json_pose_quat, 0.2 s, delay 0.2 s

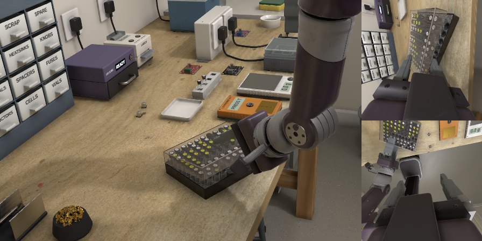R 326 -256 301, 0 0 -100, 0 -100 0, 94. L 426 -133 70, 72 -37 -59, -52 27 -81, 50. Camera 166 583 554, 39 -79 -47, -91 -40 -8
{"right": {"position": [0.326, -0.256, 0.301], "rotation": [0.001, -1.000, 0.000, 0.001], "gripper": 0.094}, "left": {"position": [0.426, -0.133, 0.070], "rotation": [0.237, -0.461, 0.762, -0.389], "gripper": 0.050}}

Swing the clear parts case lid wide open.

{"right": {"position": [0.325, -0.256, 0.302], "rotation": [0.000, -1.000, 0.000, 0.001]}, "left": {"position": [0.437, -0.139, 0.095]}}
